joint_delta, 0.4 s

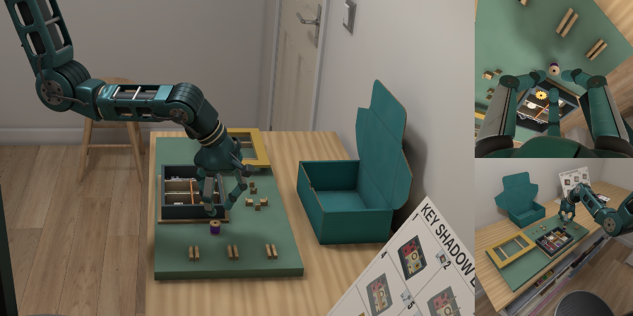R joints 8 12 87 20 -64 148, 509 -28 96, 0 0 -100, -93 -36 0, 31, tips 0 -24 153, 20 12 152, -21 12 152. Torso joints 814. Base. Camera 717 -1176 803, -13 88 -45, 98 17 5

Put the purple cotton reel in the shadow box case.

R499497476504527490500t500500500i500500500m500500500 B500500500
